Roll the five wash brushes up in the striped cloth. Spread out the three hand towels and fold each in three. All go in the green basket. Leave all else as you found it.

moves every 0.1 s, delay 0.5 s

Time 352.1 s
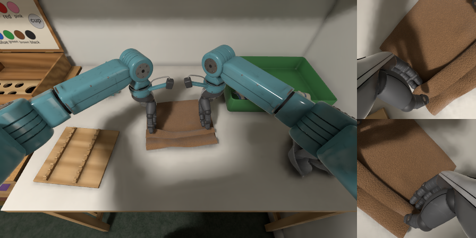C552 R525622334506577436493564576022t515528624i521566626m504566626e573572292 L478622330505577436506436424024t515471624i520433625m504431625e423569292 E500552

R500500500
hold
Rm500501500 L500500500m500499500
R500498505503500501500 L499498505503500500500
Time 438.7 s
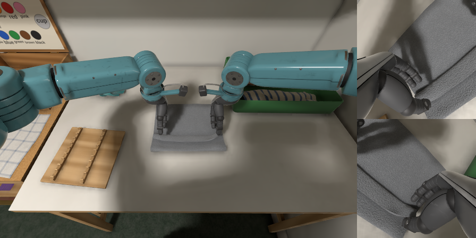C552 R533620330500586449500551586036t515521625i521572626m504572625e591542294 L487620330499586449500449414037t515479624i521427625m504427625e424554297 E500552

R500500519510500500500 L500500519510500500500
R500502518510500500500 L500501519510500500500
R500502518510500500500e497501501 L500502518509500500500
R500503517509500500500e497501501 L500503516509500500500
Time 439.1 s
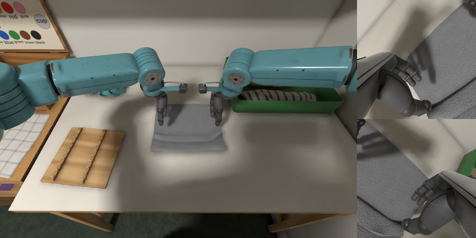C552 R533618340500594466500534594041t515518625i521575626m504575626e591541294 L487618340499594466499466406043t515482624i521424625m504424625e423553297 E500552

R500504516509500500500e497503501 L500504516510500500500
R500506515509500500500 L500506515510500500500
R500506514509500500500 L500506514509500500500
R500504508506500500500 L500504508
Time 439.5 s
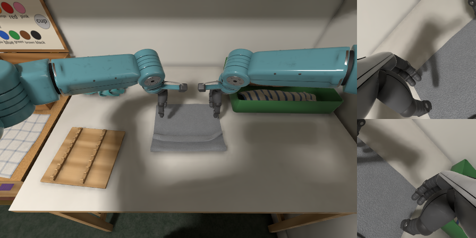C552 R533618349500598481500519598044t515517625i521576626m504576626e590542294 L487618349500598481499481402043t515482624i521424625m504424625e424552297 E500552

hold
hold
hold
R499496486503500502500 L501496486503500498500
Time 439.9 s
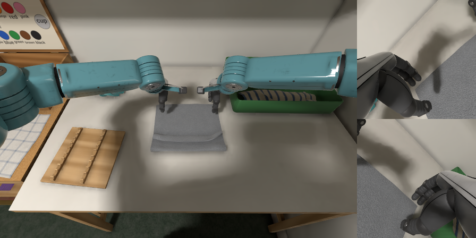C552 R533620357500600494500506600044t515517625i521576626m504576626e589543295 L487620357500600495499495400043t515482624i521424625m504424625e425554297 E500552

R497492471505500504500 L503492471506500496500
R496490465506500505500 L504491465507500495500
R495493466506500505500e519501490 L505493466506500495500e482502494
R495497468506500505500e516503491 L505497468506501495500e485503495
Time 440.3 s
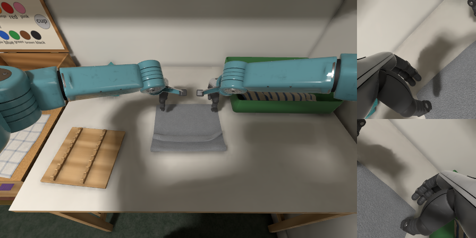C552 R533621359500600499500501600044t515517625i521576626m504576626e589545295 L487621359500600499499499400043t515482624i521424625m504424625e426555297 E500552

R496498470506500504500 L504498470506501495500
R496500471506499504500 L504500471506500496500
R495502472506499504500 L505502472506501496500
R495505473506499505500 L505505473505501496500
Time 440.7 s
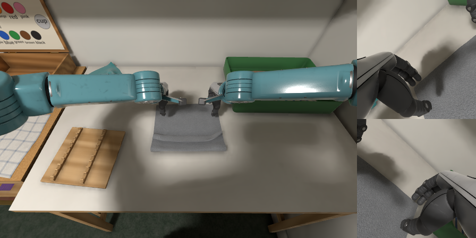C552 R532618350495600506500494600044t515517625i521576626m504576626e596545292 L488618350504600506499506400043t515482624i521424625m504424625e419556295 E500552

R495506474506499505500e506513493 L504506474505501495500e496512494
R495508475506499504500 L504508475506501495500e498513494
R495508478505499504500 L504508477506501496500
R497506486503499503500 L503506486
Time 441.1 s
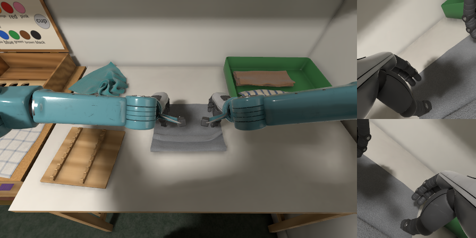C552 R530616337489598515501485599044t515517625i521576626m504576626e602547288 L490616337512598516499516401043t515482624i521424625m504424625e413558293 E500552

L502502496501500499500
hold
L500500500
R500501500 L500501500
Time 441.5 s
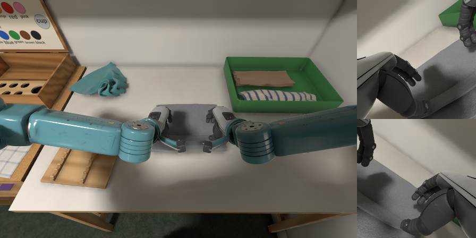C552 R527619326482595524501475597044t515517625i521576626m504576626e605554285 L492619326519595524499525403043t515482624i521424625m504424625e411564290 E500552

R500504501 L500504501
R500508502 L500508502
R500509503 L500508502
R500507504 L500507504
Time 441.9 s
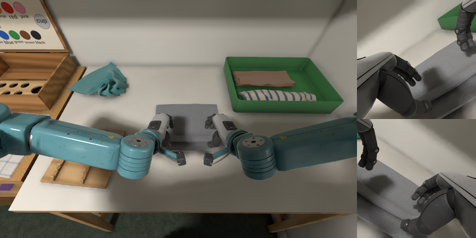C552 R526620322479594527500473596044t515517625i521576626m504576626e605557284 L493620323521594527500528404043t515482624i521424625m504424625e411567289 E500552

R500505507 L500506507
R500504510 L499504510
R500502511 L500502511
R500501510e497496503 L500501511e501495503
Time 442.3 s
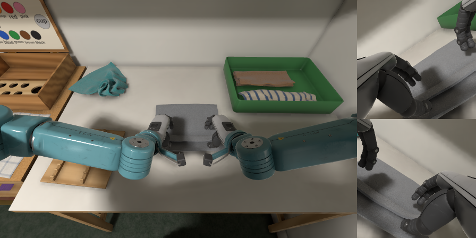C552 R526622323479594527500473596044t515517625i521576626m504576626e605557284 L493622323521594527500527404043t515482624i521424625m504424625e411568289 E500552

R500500510 L500500510
R500500510 L500500510
R500500510 L500500510
R500500510 L500500510
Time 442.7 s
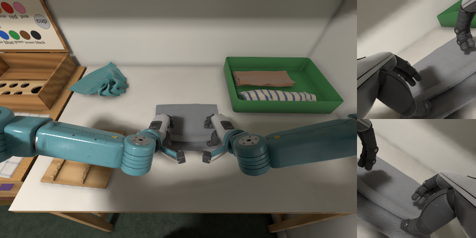C552 R526624326479594527500473596044t515517625i521576626m504576626e604559284 L493624326521594527500527404043t515482624i521424625m504424625e412568288 E500552

R500500510 L500500509
R500500510 L500500510
R501500511 L500500511
R500500511 L500500511
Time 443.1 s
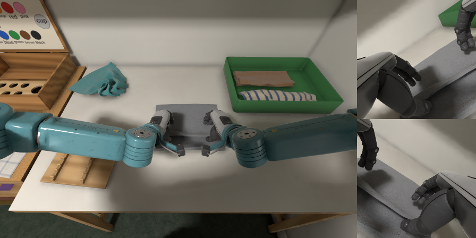C552 R526625330479594527500473596044t515517625i521576626m504576626e603557285 L493625331521594527500527404043t515482624i521424625m504424625e412567289 E500552

R500500512 L500500512
R500499514e495495505 L500499514e503494504
R502497518497501497500 L498497518497500502500
R504495521493501495500 L496495522493499505500
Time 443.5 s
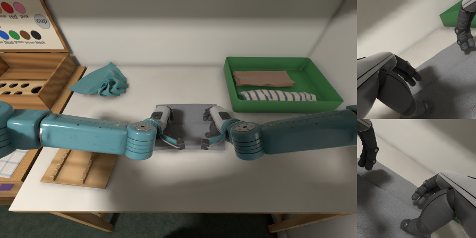C552 R526625335479594527500473596044t515517625i521576626m504576626e603557285 L493625335521594527500527404043t515482624i521424625m504424625e413566290 E500552

R506492523492501494500 L494493523492499506500
R507492523492501494500 L494492523492499506500
R507494521492501495500 L493493521492499506500
R506496519493501495500e487484508 L494495519493499505500
